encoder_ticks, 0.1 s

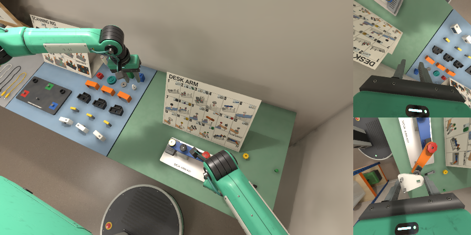R joints 38 69 -65 124 -119 79 -32, 408 -338 221, 0 0 -100, 100 -8 0, 65. L joints 84 29 -96 90 -95 81 -96, 624 115 321, 0 0 -100, -39 92 0, 37. Torso joints 870. Base. Camera 291 -330 968, 34 27 -90, 43 -90 -11
2480,2835,1303,3460,699,2948,1688,65,3005,2380,956,3070,964,2969,957,37,870,0,0,2048

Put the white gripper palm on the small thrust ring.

2483,2828,1297,3459,696,2949,1642,55,3005,2380,956,3071,964,2969,958,37,870,0,0,2048
